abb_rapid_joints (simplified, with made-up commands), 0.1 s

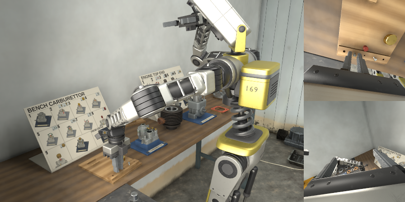R joints 82 10 -30 127 -112 72 44, 294 82 1421, 27 96 -7, 95 -27 -15, 110. L joints 83 83 -116 104 -100 59 24, 336 433 860, 0 0 -100, 0 -100 0, 17. Torso joints 480. Base. Camera -371 1106 1482, 58 -75 -33, -79 -61 -2
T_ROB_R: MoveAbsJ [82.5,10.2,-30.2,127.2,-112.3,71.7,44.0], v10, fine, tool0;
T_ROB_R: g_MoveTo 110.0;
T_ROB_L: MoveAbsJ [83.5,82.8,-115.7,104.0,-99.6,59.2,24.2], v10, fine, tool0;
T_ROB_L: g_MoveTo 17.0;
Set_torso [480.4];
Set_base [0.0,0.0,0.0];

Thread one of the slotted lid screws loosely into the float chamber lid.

T_ROB_L: g_MoveTo 0.4;
Set_base [0.1,-0.1,0.0];
